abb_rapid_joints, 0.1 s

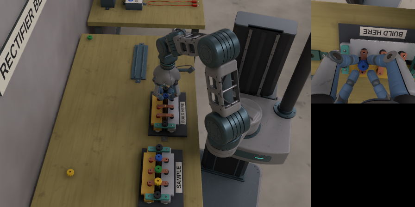R joints 19 110 15 114 0 51 -104, -5 -323 76, 0 0 -100, 90 -43 0, 33, tips 0 -26 157, 26 0 157, 0 26 157, -26 0 157. Torso joints 582. Base. Camera 960 -83 1122, -64 -19 -75, -30 96 1
MoveAbsJ [19.2,110.4,14.6,114.1,-0.2,51.1,-103.8], vmax, fine, tool0;
g_MoveTo 33.3;
Set_thumb [0.0,-25.9,157.4];
Set_index [25.7,0.0,157.0];
Set_middle [0.0,26.4,157.1];
Set_ring [-26.1,0.0,157.2];
Set_torso [582.4];
Set_base [0.0,0.0,0.0];

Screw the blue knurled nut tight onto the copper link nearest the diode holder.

MoveAbsJ [19.1,110.6,15.2,114.1,-0.3,50.7,-107.3], vmax, fine, tool0;
g_MoveTo 33.4;
Set_thumb [0.0,-25.8,157.1];
Set_index [25.2,0.0,156.8];
Set_middle [0.0,25.8,156.9];
Set_ring [-25.6,0.0,157.5];
